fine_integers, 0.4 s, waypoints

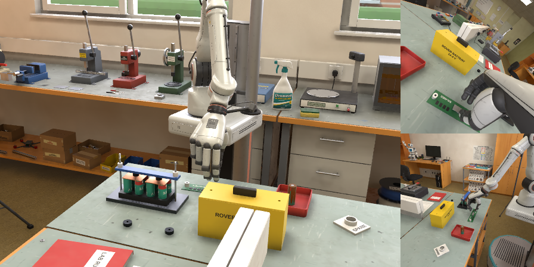R 449 270 68, 0 0 -100, 97 23 0, 25, tips 21 44 176, 34 90 178, 9 89 178, -14 57 94, -31 55 85. Base. Camera 1650 927 686, -81 -48 -33, -52 85 2
44907,27020,6842,-19526,-24593,-4,2467,2141,4359,17613,3355,8979,17765,854,8933,17753,-1410,5701,9386,-3054,5546,8480,0,0,0

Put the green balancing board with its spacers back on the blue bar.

44974,26928,2338,-19011,-24909,16,2501,2167,4274,17596,3361,8992,17767,852,8941,17750,-1412,5699,9391,-3020,5551,8493,-3,-7,-3
